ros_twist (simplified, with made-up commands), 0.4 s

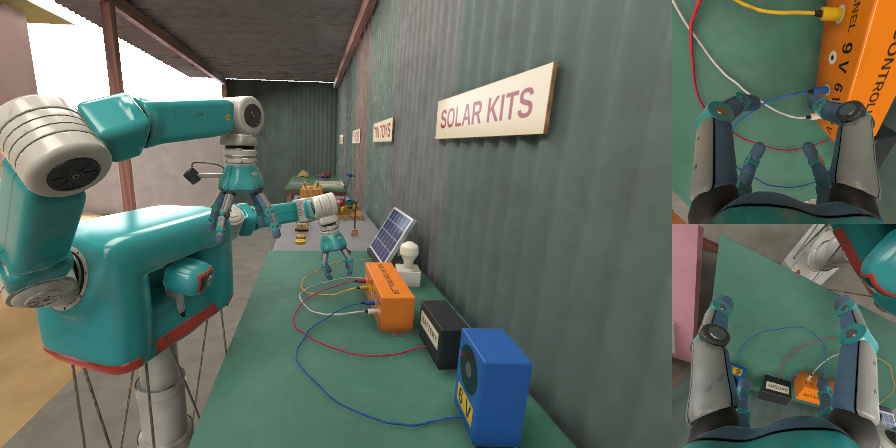R 333 -81 381, 0 0 -100, 0 100 0, 126, tips 0 -73 123, 72 0 123, 0 72 123, -72 0 123. L 409 331 162, 21 9 -97, 39 90 17, 70, tips 0 42 123, 42 0 123, 0 -42 123, -41 0 123. Base. Camera 705 -660 545, -29 93 -22, 95 30 2

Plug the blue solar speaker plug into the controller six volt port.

finished: true
